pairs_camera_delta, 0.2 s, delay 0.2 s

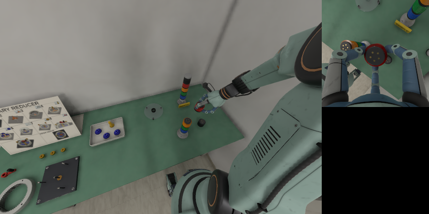R 236 0 641, -44 40 80, 84 -11 52, 45, tips 0 -31 145, 29 16 146, -25 14 145. Base. Camera 748, 0 -59 -81

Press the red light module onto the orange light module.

position x=-21 y=+52 z=-73 rotation rx=-0.8 ry=+1.5 rz=+0.4 grip=-15 thumb thumb_x=+0 thumb_y=+23 thumb_z=-10 index index_x=-30 index_y=-20 index_z=-17 middle middle_x=+27 middle_y=-11 middle_z=-14 | base forward=+0 left=+0 turn_left=+0.0
